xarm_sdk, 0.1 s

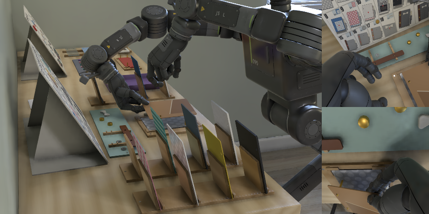R 478 -51 52, -75 64 -15, -1 -25 -97, 0, tips 15 41 124, 23 50 125, 7 52 124, -10 43 56, -22 42 51. L 458 120 186, -29 -34 -89, -95 -2 31, 34, tips 15 -22 124, 24 -71 125, 6 -71 126, -10 -40 66, -22 -39 60. Base. Camera 825 1295 531, -27 -90 -33, -96 29 0
right.set_servo_cartesian([477.5, -50.8, 52.4, -98.8, 11.2, 48.0])
right.set_gripper_position(0)
right.move_thumb(14.8, 40.7, 123.7)
right.move_index(23.3, 50.2, 125.5)
right.move_middle(6.8, 51.6, 123.8)
right.move_ring(-10.3, 43.1, 56.0)
right.move_little(-22.0, 41.7, 51.0)
left.set_servo_cartesian([458.0, 120.2, 185.7, 160.7, -18.7, -82.6])
left.set_gripper_position(299)
left.move_thumb(14.9, -22.2, 123.9)
left.move_index(24.0, -71.0, 125.4)
left.move_middle(5.7, -71.0, 125.8)
left.move_ring(-9.6, -40.2, 65.6)
left.move_little(-21.5, -39.1, 59.9)
base.move(0.0, 0.0, 0.0)

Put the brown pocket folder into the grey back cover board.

right.set_servo_cartesian([477.5, -50.9, 48.1, -98.6, 11.0, 48.2])
right.move_thumb(20.4, 77.0, 102.9)
right.move_index(17.4, 28.3, 113.5)
right.move_middle(4.6, 37.4, 115.5)
right.move_ring(-10.7, 42.7, 55.5)
right.move_little(-21.3, 40.8, 51.8)
left.set_servo_cartesian([457.8, 120.0, 185.9, 160.7, -18.7, -82.6])
left.move_thumb(14.7, -22.0, 123.9)
left.move_index(24.3, -71.9, 125.7)
left.move_middle(5.8, -71.2, 125.8)
left.move_ring(-9.6, -40.4, 65.7)
left.move_little(-21.4, -39.1, 59.9)
base.move(-0.1, -0.1, 0.0)
